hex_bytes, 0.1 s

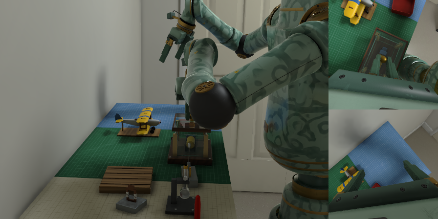R 26 194 1566, -40 89 23, 51 1 86, 110. L 84 310 1144, -6 90 43, 100 1 10, 17. Base. Camera 429, 0 25 97, 100 -1 0

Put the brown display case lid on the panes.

8008008008008008000007F67F3817800800800FF6800800800
